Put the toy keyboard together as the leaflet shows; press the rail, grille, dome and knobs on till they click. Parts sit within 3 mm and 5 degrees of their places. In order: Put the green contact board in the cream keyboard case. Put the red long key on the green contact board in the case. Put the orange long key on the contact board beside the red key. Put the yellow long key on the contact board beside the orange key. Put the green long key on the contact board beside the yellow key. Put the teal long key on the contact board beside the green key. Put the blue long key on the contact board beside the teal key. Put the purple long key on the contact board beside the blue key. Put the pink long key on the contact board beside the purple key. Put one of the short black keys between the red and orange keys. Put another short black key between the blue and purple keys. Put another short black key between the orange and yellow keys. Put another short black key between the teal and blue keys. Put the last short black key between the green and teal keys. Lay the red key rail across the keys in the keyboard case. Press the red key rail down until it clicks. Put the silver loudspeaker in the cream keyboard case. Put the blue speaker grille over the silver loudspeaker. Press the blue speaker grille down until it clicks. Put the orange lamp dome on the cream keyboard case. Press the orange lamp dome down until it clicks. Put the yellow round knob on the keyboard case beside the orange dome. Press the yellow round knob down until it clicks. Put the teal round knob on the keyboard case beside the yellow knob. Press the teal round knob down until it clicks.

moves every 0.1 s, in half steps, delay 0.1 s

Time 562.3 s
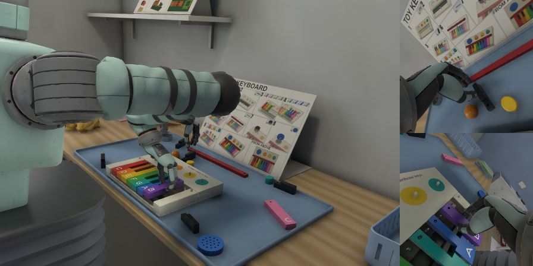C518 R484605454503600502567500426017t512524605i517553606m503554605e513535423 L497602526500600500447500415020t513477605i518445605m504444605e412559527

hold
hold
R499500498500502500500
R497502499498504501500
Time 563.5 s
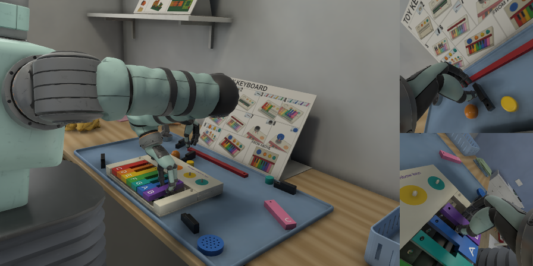C518 R484607454502600500564499423021t511521605i517555606m503556605e512536424 L497602526500600500447500415020t513477605i518445605m504444605e412559527

Rt501497500
Rt501499500i500503499
Ri501501499
R499494498
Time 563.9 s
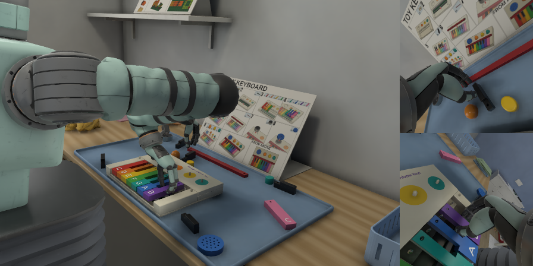C518 R484607454502600500564499423028t512519604i517559606m503559605e512536424 L497602526500600500447500415020t513477605i518445605m504444605e412559527

R499480498
R499466498
R499462498
R499466498500502500500
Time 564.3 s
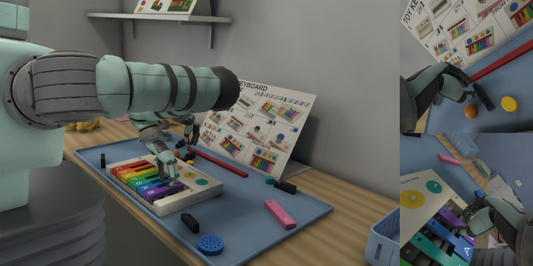C518 R484602454503600501564499423027t512519604i518560605m503559605e512533424 L497602526500600500447500415020t513477605i518445605m504444605e412559527

R497478499
hold
hold
hold
R499496498 L499494498
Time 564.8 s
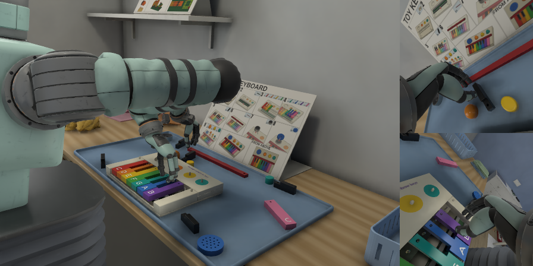C518 R484599455502600500563499423027t512519604i518560605m503559605e512529424 L497602526500600500447500415020t513477605i518445605m504444605e412559527

R499494498e506504498 Le506502504
Re509506501 L499494498e508512510
Re511504507 Le508522512
Re511502507 L499494498e510526516
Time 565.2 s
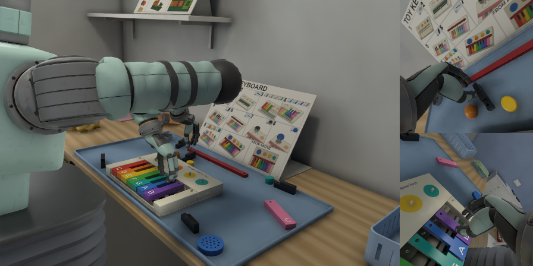C518 R484599454502600501563499423027t512519604i518560605m503559605e513529424 L497602526500600500447500415020t513477605i518445605m504444605e413560528

Re511504507 Le510526516
Re511504507 Le511526515
R499496498500500500500e509504508 L499494498e513524514
R499498496e508506506 L497498499e510522511
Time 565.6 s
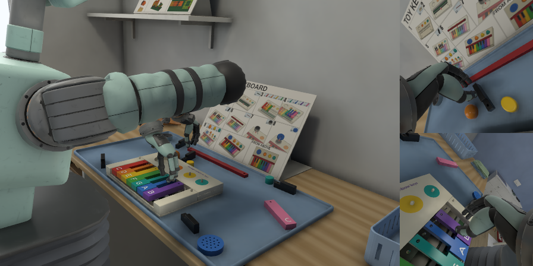C518 R484599455502600501563499423027t512519604i518560605m503559605e515530426 L497602526500600500447500415020t513477605i518445605m504444605e414566531

R499498498e506506504 L499498498e509514508
L499496496e507506502
hold
hold
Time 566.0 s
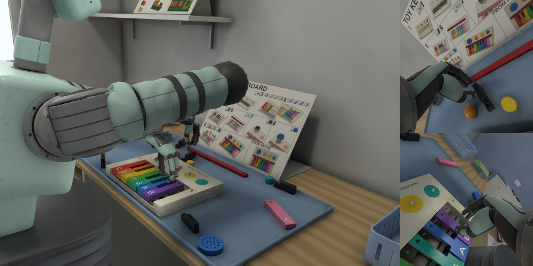C518 R484599455502600501564499423027t512519604i518560605m503559605e517530427 L498602526500600500447500415020t513477605i518445605m504444605e416569534

hold
hold
L499488498
L499478498
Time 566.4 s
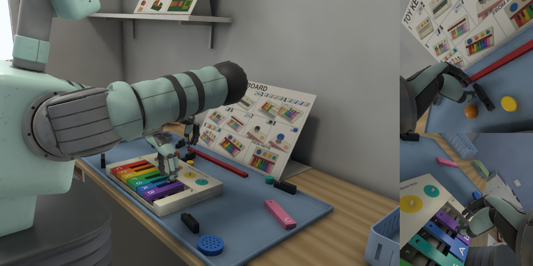C518 R484599455502600501563499423027t512519604i518560605m503559605e516530427 L497601526500600500447500415020t513477605i518445605m504444605e416569534

hold
L497492499
L497496499
hold
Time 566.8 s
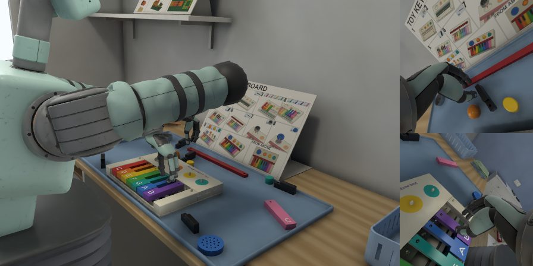C518 R484599455502600501563499423027t512519604i518560605m503559605e516530427 L497599526500600500447500415020t513477605i518445605m504444605e416568534

R497494499
R497476499e494474500
R499456498e492448494
R499446498
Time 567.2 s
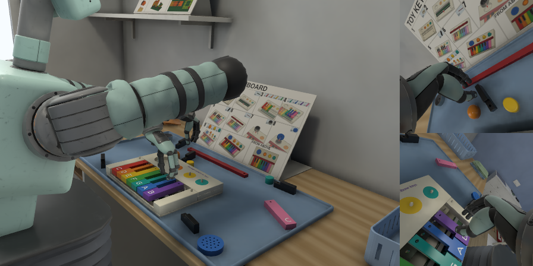C518 R484595455502600501563499423027t512519604i518560605m503559605e516527427 L498599526500600500447500415020t513477605i518445605m504444605e416568534

R499452496
R499472498
R499490498
hold
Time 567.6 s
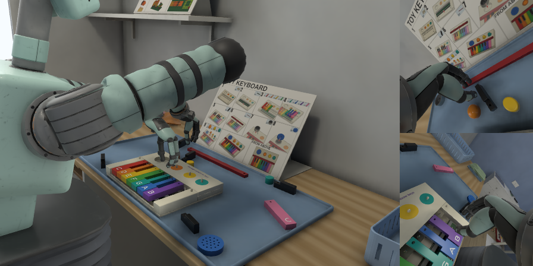C518 R484588455502600501563499423027t512519604i518560605m503559605e514518425 L497599526500600500447500415020t513477605i518445605m504444605e416567534

hold
hold
R499498498504508501500
R506502498513528502500
R513508495525556504500e534528463
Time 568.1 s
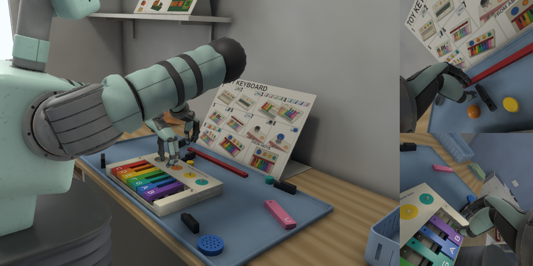C518 R484588455502600502562500421027t512519604i518560605m503559605e515518425 L497599526500600500447500415020t513477605i518445605m504444605e416567534

R521512495535586505500e551540438
R531514492540614505500e558552417
R542514488538642506500e558556396
R556514483534664507500e550556375
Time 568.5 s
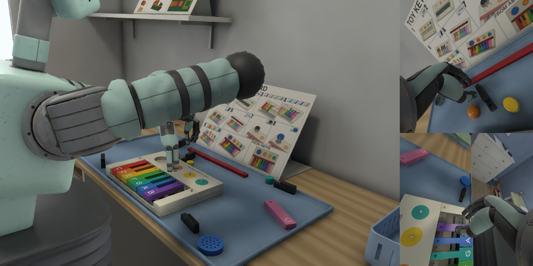C518 R489590455507597524504523403028t512519604i518560605m503559605e524525412 L497599526500600500447500415020t513477605i518445605m504444605e416568534

R568514477527680512500e537552361
R581512470518690517500e522546347
R591504465514688523500e502532345
R596496459513680525500e484516353
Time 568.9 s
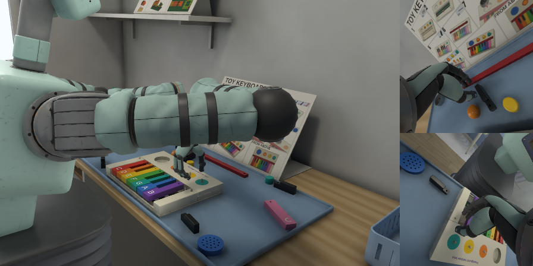C518 R505594450531594515408534481028t512519604i518560605m503559605e533536382 L497599526500600500447500415020t513477605i518445605m504444605e416568534

R596490455513666527500e471504364
R594482453515648526500e462486388
R586476456517622524500e460478408
R571470461517596518500e464474432
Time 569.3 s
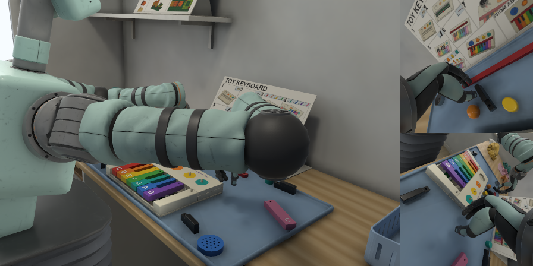C518 R523593440517598493442516580028t512519604i518560605m503559605e526536352 L498599526500600500447500415020t513477605i518445605m504444605e416568534

R553474469515570514500e471482451
R533478480511544507500
R513492489505520502500
hold
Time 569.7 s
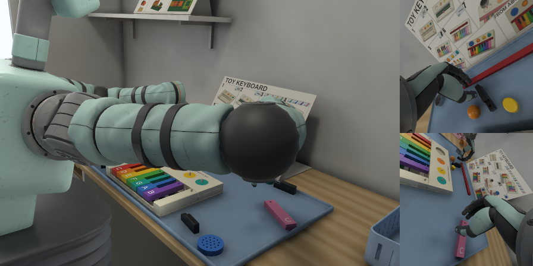C518 R538588432500600499506501600028t512519604i518560605m503559605e519531340 L498599526500600500447500415020t513477605i518445605m504444605e416567534

hold
R496496501
L497496499
hold
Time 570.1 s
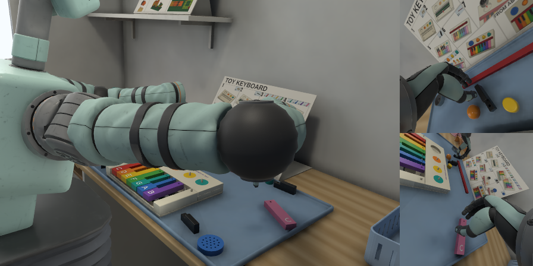C518 R539588432500600500508500600028t512519604i518560605m503559605e519531339 L498599526500600500447500415020t513477605i518445605m504444605e416567534

hold
R496496499
hold
R496496501
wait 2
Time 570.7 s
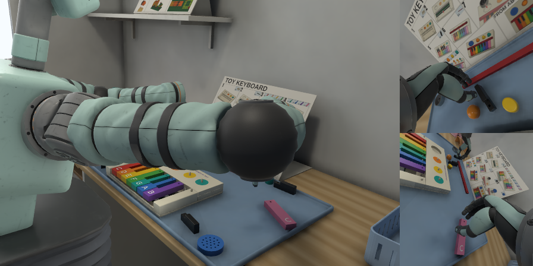C518 R538587432500600500508500600028t512519604i518560605m503559605e519531339 L498599526500600500447500415020t513477605i518445605m504444605e416567534

R505500502500514500500t500497500i500502500m500503500
R515506506500530500500t500494500i500506500m500506500
R522512507500548500500
R529516511500560500500
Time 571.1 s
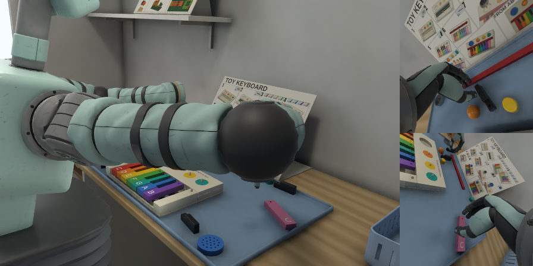C518 R541589433500600500524500597034t512516605i518563605m503563605e519531340 L498599526500600500447500415020t513477605i518445605m504444605e416567534

R534520512500568500500
R536520513499572498500
R538520512499572498500
R538522512499572498500
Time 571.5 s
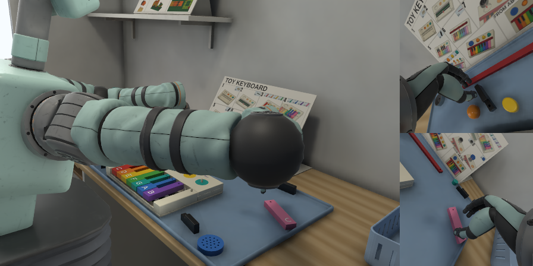C518 R549594435499600500569501573039t512514604i518566605m503565605e523535344 L498599526500600500447500415020t513477605i518445605m504444605e416567534

R534530512499570498500
R531538511499562498500
R519540506499540498500
R505536502499518498500
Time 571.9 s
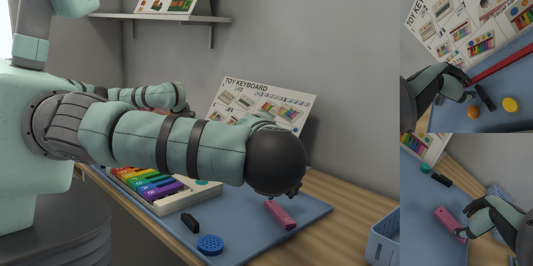C518 R557601438499600500594501533039t512514604i518566605m503565605e528543355 L498599526500600500447500415020t513477605i518445605m504444605e416567534

R500520500
R497504499
hold
hold
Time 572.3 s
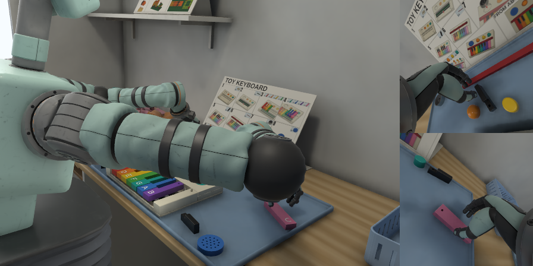C518 R557606438500600500596500528039t512514604i518566605m503565605e529547357 L498599526500600500447500415020t513477605i518445605m504444605e416567534

R497510499
R496524499
R496528501
R498522501t501504500i500497500m500497500
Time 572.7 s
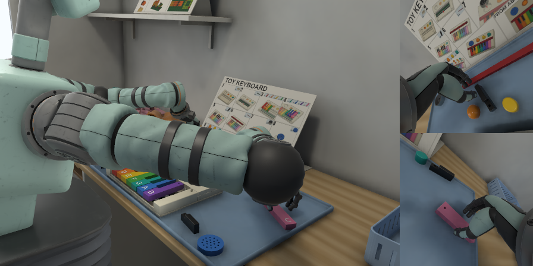C518 R557610438500600500596500529039t512514604i518566605m503565605e529548357 L498599526500600500447500415020t513477605i518445605m504444605e416567534

R497510499t501506500i500495500m500495500
Rm500495500
Rt500505500i500496500m500495500
Rt500504500i500496500m500495500
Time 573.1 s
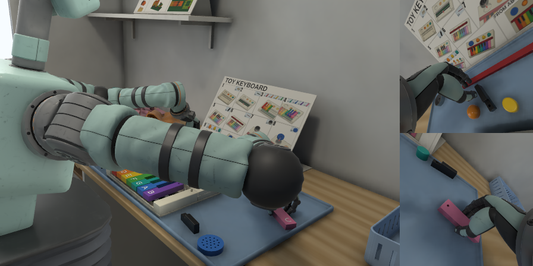C518 R557612438500600500596500529030t513519604i518561605m503561605e529550358 L498599526500600500447500415020t513477605i518445605m504444605e416567534

Rt500504500i500496500m500495500
Rt500499500i500496500m500500499
Rt500504499i500499500m500498499
Rt500511498i500496499m500497499
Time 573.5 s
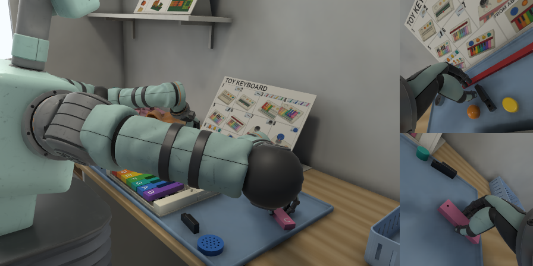C518 R557612438500600500596500529027t513519605i518558605m503558605e529550358 L498599526500600500447500415020t513477605i518445605m504444605e416567534

Rt501517495i499493498m500494498
R498494501t501517495i499491497
R498476501i499490498m501492498
R496452499498498501500
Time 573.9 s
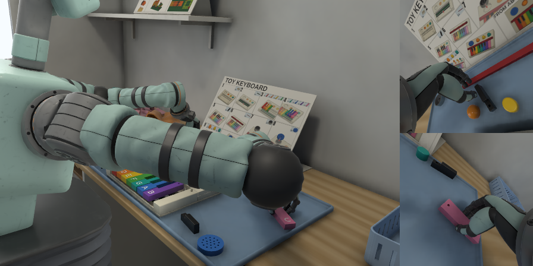C518 R557611438500600500596500529024t513522604i517558605m503558605e529550358 L498599526500600500447500415020t513477605i518445605m504444605e416567534

R489434499497484503500i500490498
R482428504496464508500
R474448505494446513500
R467472507490432514500
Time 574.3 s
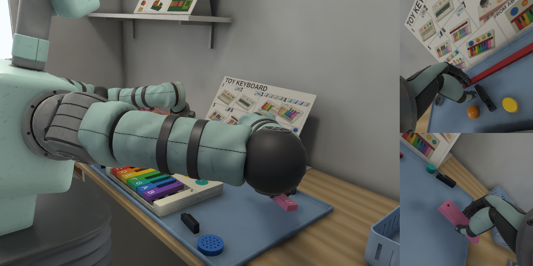C518 R555600438497600498591503541024t513521604i518558605m504558606e528543355 L498599526500600500447500415020t513477605i518445605m504444605e416567534

R465486508488426515500
R463490508487426513500
R461492509487426511500
R461494509486426509500
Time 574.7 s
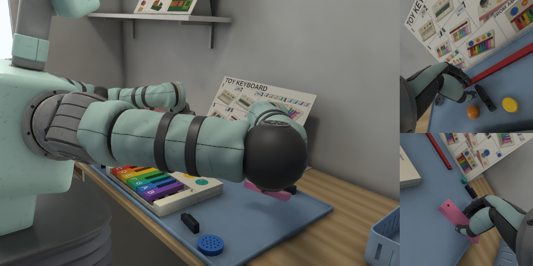C518 R547596440492598484551518584024t513521604i518558605m504558606e527541353 L498599526500600500447500415020t513477605i518445605m504444605e416567534

R461492509487424505500
R460492507486424503500e512506534
R460494507485424501500
R458494508487424498500
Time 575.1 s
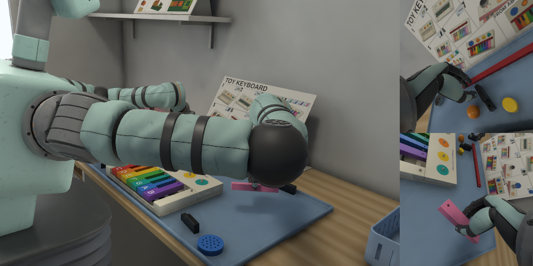C518 R539595441501596471497529596024t513521604i518558605m504558606e529542359 L498599526500600500447500415020t513477605i518445605m504444605e416567534

R458492506489424498500
R457494504490424497500
R459494503492424496500
R459496503494426496500
